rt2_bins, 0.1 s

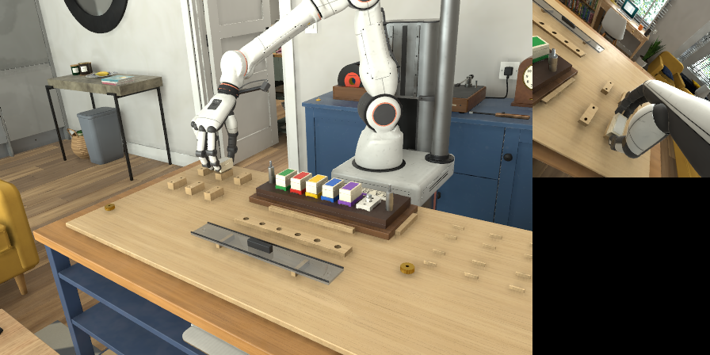R 467 -307 906, 0 0 -100, 100 1 0, 48, tips 21 30 176, 34 99 178, 9 99 178, -14 59 81, -31 59 73. Base. Camera 1372 619 1358, -71 -60 -37, -62 78 -7

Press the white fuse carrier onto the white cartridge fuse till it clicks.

0 128 128 135 128 128 128 194 128 128 128 128 128 128 128 128 128 128 128 128 128 128 128 128 128 128
